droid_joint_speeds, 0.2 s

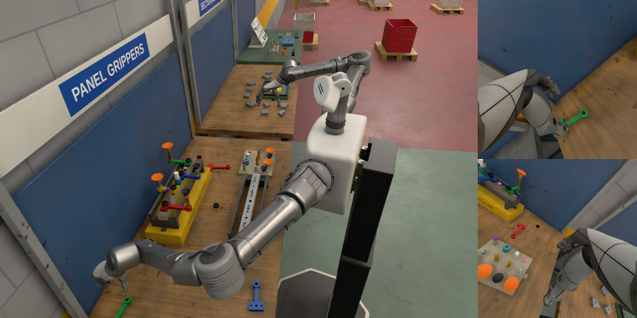R joints 98 117 -106 121 95 -42 11, 501 -549 333, 0 0 -100, 98 20 0, 104, tips 9 -10 133, 25 112 135, 7 113 135, -11 113 131. L joints 39 88 -59 92 71 -34 33, 628 619 165, -1 -1 -100, -99 -11 1, 67, tips 12 -9 134, 26 -92 135, 7 -92 135, -11 -43 72. Torso joints 841. Base. Camera -73 989 1134, 37 -72 -58, -90 -42 -5

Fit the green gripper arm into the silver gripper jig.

[0.00, 0.00, 0.00, 0.00, 0.00, 0.00, 0.00, 0.00, 0.000, 0.000, 0.000, 0.000, 0.000, 0.000, 0.000, 0.000, 0.000, 0.000, 0.000, 0.000, -0.11, -0.31, -0.13, -0.68, 0.29, 0.35, -0.54, 0.35, 0.000, 0.000, 0.000, 0.000, 0.000, 0.000, 0.000, 0.000, 0.000, 0.000, 0.000, 0.000, 0.002, 0.000, 0.000, 0.00]
